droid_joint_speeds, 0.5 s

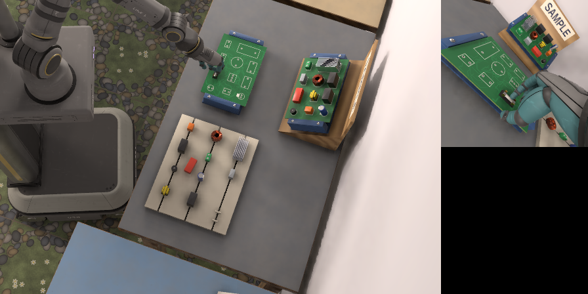R joints -54 33 -53 114 20 14 18, 529 26 50, 0 0 -100, 92 -39 0, 16, tips 12 19 104, 13 58 105, 5 37 63. Torso joints 497. Base. Camera 437 -818 1687, 6 34 -94, 100 -6 4

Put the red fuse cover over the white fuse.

[0.64, -0.34, 0.24, 0.20, -0.06, -0.15, -0.45, 0.78, 0.000, 0.000, 0.000, 0.000, 0.009, 0.001, 0.000, 0.000, 0.000, 0.000, 0.000, 0.000, 0.000]
